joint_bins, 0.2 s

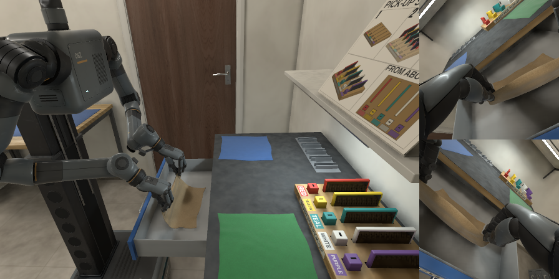R joints -32 24 -36 114 -32 -42 52, 355 -165 792, 9 0 -100, 100 -1 9, 0, tips 16 40 124, 24 50 125, 6 51 125, -13 47 121. L joints 2 32 -70 106 -31 -67 85, 370 34 793, 9 -1 -100, -100 0 -9, 0, tips 15 -43 125, 24 -54 126, 6 -53 125, -13 -48 121. Torso joints 759. Base. Camera 577 -812 1379, -6 89 -45, 100 4 -5

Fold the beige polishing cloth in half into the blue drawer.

124 127 128 124 122 134 131 0 128 128 128 128 128 128 128 128 128 128 128 128 126 129 124 126 123 129 134 0 128 128 128 128 128 128 128 128 128 128 128 128 128 128 128 128
